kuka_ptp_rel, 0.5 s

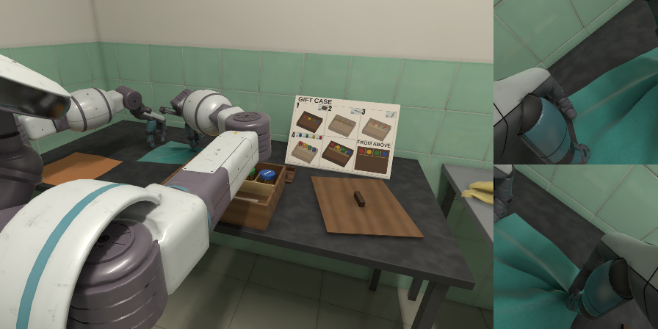R joints 132 11 -95 61 63 -66 59, 1016 60 831, 0 0 -100, 100 -4 0, 0, tips 21 45 153, 25 65 155, 9 55 83. L joints 123 35 -78 60 73 -59 15, 1047 263 823, 1 0 -100, -98 20 -1, 30, tips 21 -23 153, 22 -93 154, 9 -54 93. Torso joints 233. Base. Camera -124 -430 1334, 88 20 -43, 23 -97 3

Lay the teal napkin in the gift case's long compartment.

R: PTP_REL {A1 0.95, A2 -0.03, A3 1.06, A4 -0.16, A5 0.58, A6 -1.29, A7 -0.93}
L: GRIP(30.1)
